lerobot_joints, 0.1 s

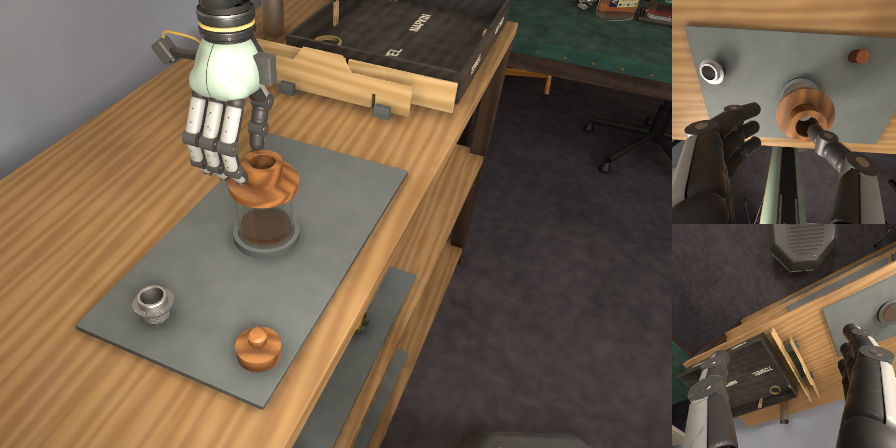R joints 129 38 -120 122 -70 23 81, 450 -182 360, 0 0 -100, 0 100 0, 126, tips 0 -75 145, 23 74 147, 0 74 147, -23 74 147. L joints 103 42 -127 102 -63 5 -102, 504 273 169, -4 2 -100, 34 -94 -3, 56, tips 0 37 145, 23 -35 147, 0 -36 147, -23 -35 147. Torso joints 876. Base. Camera 6 613 576, 53 -54 -66, -70 -71 3
{"right_j1.pos": 128.8, "right_j2.pos": 37.6, "right_j3.pos": -119.8, "right_j4.pos": 122.3, "right_j5.pos": -70.1, "right_j6.pos": 22.9, "right_j7.pos": 80.8, "right_grip.pos": 100, "right_thumb_x.pos": 0.0, "right_thumb_y.pos": -75.3, "right_thumb_z.pos": 145.1, "right_index_x.pos": 23.0, "right_index_y.pos": 73.6, "right_index_z.pos": 146.7, "right_middle_x.pos": 0.0, "right_middle_y.pos": 73.6, "right_middle_z.pos": 146.7, "right_ring_x.pos": -23.0, "right_ring_y.pos": 73.6, "right_ring_z.pos": 146.7, "left_j1.pos": 103.1, "left_j2.pos": 42.1, "left_j3.pos": -126.8, "left_j4.pos": 102.1, "left_j5.pos": -62.9, "left_j6.pos": 5.0, "left_j7.pos": -102.2, "left_grip.pos": 44, "left_thumb_x.pos": 0.0, "left_thumb_y.pos": 37.4, "left_thumb_z.pos": 145.2, "left_index_x.pos": 23.0, "left_index_y.pos": -35.0, "left_index_z.pos": 146.6, "left_middle_x.pos": 0.0, "left_middle_y.pos": -36.3, "left_middle_z.pos": 147.0, "left_ring_x.pos": -23.0, "left_ring_y.pos": -34.7, "left_ring_z.pos": 146.7, "t1.pos": 876.5, "forward.pos": 0.0, "left.pos": 0.0, "turn_left.pos": 0.0}

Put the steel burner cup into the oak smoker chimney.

{"right_j1.pos": 128.8, "right_j2.pos": 37.5, "right_j3.pos": -119.9, "right_j4.pos": 122.2, "right_j5.pos": -70.1, "right_j6.pos": 22.8, "right_j7.pos": 80.7, "right_grip.pos": 100, "right_thumb_x.pos": 0.0, "right_thumb_y.pos": -75.3, "right_thumb_z.pos": 145.1, "right_index_x.pos": 23.0, "right_index_y.pos": 73.6, "right_index_z.pos": 146.8, "right_middle_x.pos": 0.0, "right_middle_y.pos": 73.6, "right_middle_z.pos": 146.8, "right_ring_x.pos": -23.0, "right_ring_y.pos": 73.6, "right_ring_z.pos": 146.8, "left_j1.pos": 101.3, "left_j2.pos": 49.4, "left_j3.pos": -125.8, "left_j4.pos": 101.2, "left_j5.pos": -63.9, "left_j6.pos": 2.6, "left_j7.pos": -110.0, "left_grip.pos": 40, "left_thumb_x.pos": 0.0, "left_thumb_y.pos": 32.4, "left_thumb_z.pos": 144.2, "left_index_x.pos": 23.0, "left_index_y.pos": -32.0, "left_index_z.pos": 145.6, "left_middle_x.pos": 0.0, "left_middle_y.pos": -33.3, "left_middle_z.pos": 146.0, "left_ring_x.pos": -23.0, "left_ring_y.pos": -31.8, "left_ring_z.pos": 145.8, "t1.pos": 876.9, "forward.pos": 0.1, "left.pos": -0.1, "turn_left.pos": 0.0}
